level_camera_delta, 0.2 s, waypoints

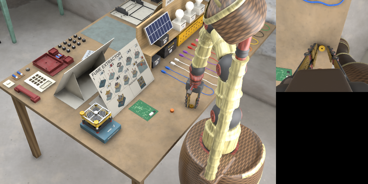R 317 1494 1412, 0 100 0, 89 0 -45, 36. Base. Camera 2323, 0 70 71, 100 0 0

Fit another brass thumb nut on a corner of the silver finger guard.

R500505499500501500474 B500499500
